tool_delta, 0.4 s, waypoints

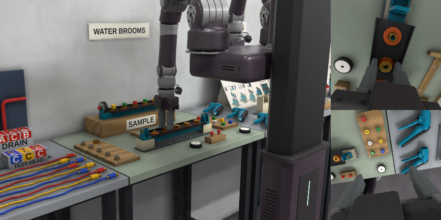R 309 223 1815, 0 100 0, 73 0 68, 94. L 4 425 1539, -1 100 0, -70 -1 72, 34. Base. Camera 1298, 0 23 97, 100 0 0

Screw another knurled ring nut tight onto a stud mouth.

R500500500 L500500500499499498482 B500500500
